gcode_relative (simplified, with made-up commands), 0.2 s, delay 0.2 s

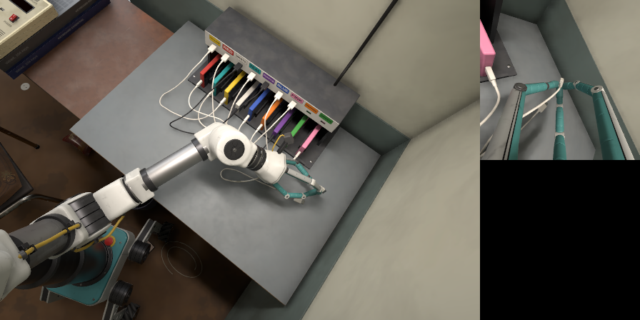R 430 -661 79, 7 -86 -50, -91 -26 32, 1, tips 0 -8 199, 3 8 199, -5 2 198. Base. Camera 180 -464 841, 32 3 -95, 33 -94 8

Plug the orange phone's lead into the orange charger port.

G91 G1 X-0.6 Y-4.7 Z-9.1 A1.2 B2.4 C-3.7 S0.2
